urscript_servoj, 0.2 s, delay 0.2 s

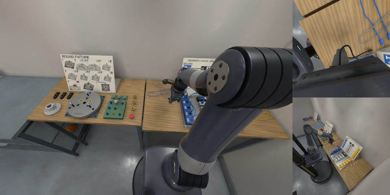R joints 2 20 102 11 57 -93, 431 20 123, 2 15 -99, 100 -8 0, 3. Torso joints 502. Base. Camera 17 158 662, 63 4 -78, 6 -100 0
servoj([0.0411, 0.3568, 1.7782, 0.1841, 1.0030, -1.6318])
rq_move(248)
set_torso([0.502])
set_base([0.000, 0.000, 0.0000])

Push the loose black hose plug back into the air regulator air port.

servoj([-0.0173, 0.3969, 1.8913, 0.0185, 0.8457, -1.5597])
rq_move(254)
set_base([0.000, 0.000, 0.0001])
